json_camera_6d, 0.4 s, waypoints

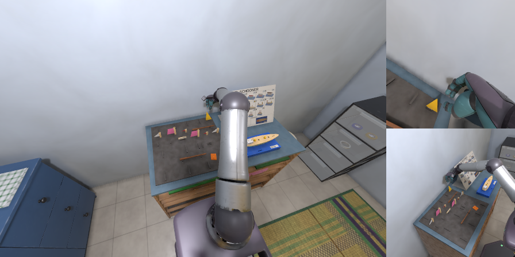R 123 -162 1030, -2 61 79, -25 -77 59, 16, tips 15 32 125, 24 62 125, 6 62 125, -10 40 66, -22 39 59. Base. Head -16 47. Camera 812, 0 -67 -74
{"arm": {"position": [0.123, -0.162, 1.030], "rotation": [-0.967, 0.187, -0.174, -0.254, -0.768, 0.588], "gripper": 0.016, "thumb": [0.015, 0.032, 0.125], "index": [0.024, 0.062, 0.125], "middle": [0.006, 0.062, 0.125], "ring": [-0.010, 0.040, 0.066], "little": [-0.022, 0.039, 0.059]}, "base": [0.000, 0.000, 0.000], "head": [-0.278, 0.826]}

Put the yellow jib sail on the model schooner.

{"arm": {"position": [0.120, -0.091, 1.114], "rotation": [-0.969, 0.182, -0.167, -0.246, -0.771, 0.587], "gripper": 0.015, "thumb": [0.015, 0.032, 0.124], "index": [0.024, 0.062, 0.126], "middle": [0.006, 0.062, 0.125], "ring": [-0.010, 0.040, 0.066], "little": [-0.021, 0.039, 0.060]}, "base": [0.000, 0.000, 0.000], "head": [-0.278, 0.827]}
